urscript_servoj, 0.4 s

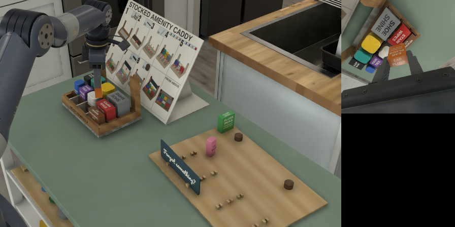R joints -32 63 37 4 82 -117, 588 343 168, -7 4 -100, -52 -85 0, 39. Torso joints 575. Base. Camera -37 -793 963, 51 63 -59, 78 -63 0
servoj([-0.5501, 1.0995, 0.6513, 0.0735, 1.4279, -2.0507])
rq_move(165)
set_torso([0.575])
set_base([0.000, 0.000, 0.0000])

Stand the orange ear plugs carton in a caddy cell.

servoj([-0.6832, 1.2722, 0.3280, 0.0553, 1.5933, -2.3526])
rq_move(171)
